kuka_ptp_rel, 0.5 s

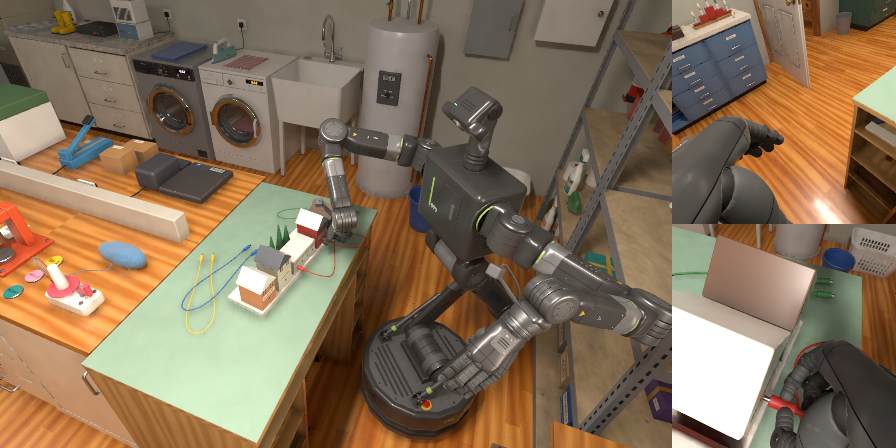R joints 104 27 -124 114 -89 93 50, 378 -210 900, 43 -16 -89, -70 -68 -21, 0, tips 16 37 106, 19 57 109, 7 45 63, -10 43 55, -22 42 51. L joints 98 112 -71 122 92 -71 50, 326 471 1133, 21 -35 -91, -86 -50 0, 96, tips 15 12 123, 21 -106 124, 4 -106 125, -13 -107 122, -28 -104 102. Torso joints 309. Base. Camera 736 817 1865, -28 -73 -63, -94 34 2

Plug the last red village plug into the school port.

R: PTP_REL {A1 0.28, A2 0.50, A3 -0.07, A4 -0.35, A5 -0.09, A6 0.07, A7 -0.91}
R: GRIP(0.2)
R: SET_thumb({thumb_x 1.6, thumb_y 5.2, thumb_z -3.7})
R: SET_index({index_x 1.6, index_y -3.7, index_z -4.4})
L: PTP_REL {A1 0.00, A2 -0.03, A3 0.05, A4 0.06, A5 -0.03, A6 -0.05, A7 0.09}
